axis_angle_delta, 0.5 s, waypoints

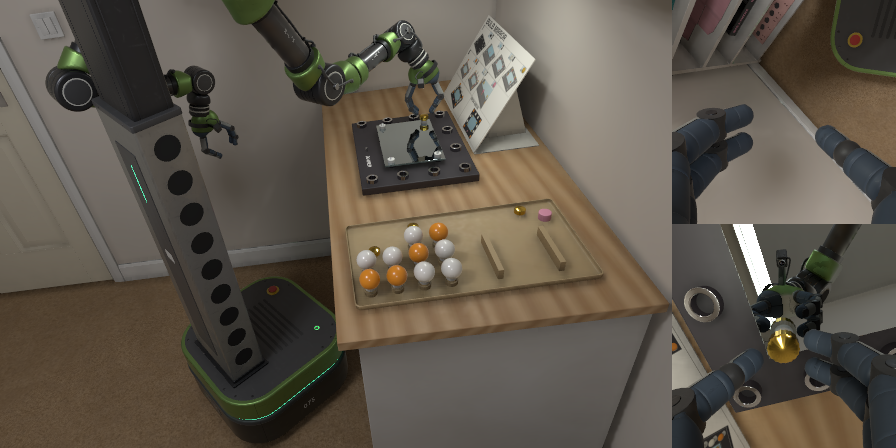R 659 -185 889, -1 1 -100, -65 76 1, 30, tips 0 -24 145, 12 23 147, -12 23 147. L 164 220 842, 39 0 -92, -92 0 -39, 46, tips 0 32 145, 12 -31 147, -12 -30 147. Base. Camera -439 -1171 1594, 46 65 -61, 75 -65 -12

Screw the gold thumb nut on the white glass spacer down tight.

right position: 0.2 0.0 0.1; rotation: 0.00 -0.02 1.00 21.1; gripper: 3.0; thumb: 0.0 -0.1 0.0; index: 0.0 0.0 0.0; middle: 0.0 0.0 0.0
left position: 0.0 0.0 0.0; gripper: 4.6; thumb: 0.0 0.1 0.0; index: 0.0 0.0 0.0; middle: 0.0 0.0 0.0
base: 0.0 0.0 0.0
